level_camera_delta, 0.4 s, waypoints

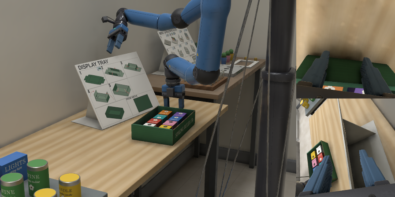R -165 353 2111, -18 61 -77, -70 47 54, 50. L 117 611 1922, 5 100 -8, 91 -8 -40, 58. Base. Camera 653, 0 27 96, 100 0 0

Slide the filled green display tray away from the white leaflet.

R500500500 L469501445500500501500 B500500500
